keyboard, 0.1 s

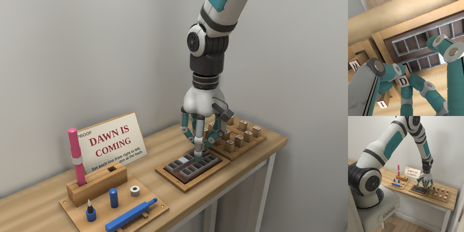R 76 369 594, 1 100 1, -85 1 53, 12, tips 0 -15 145, 57 -19 151, 8 10 144, -8 13 145, -27 -9 144. Base. Camera 420, 0 45 89, 100 -1 0

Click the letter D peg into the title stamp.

> f3 x12
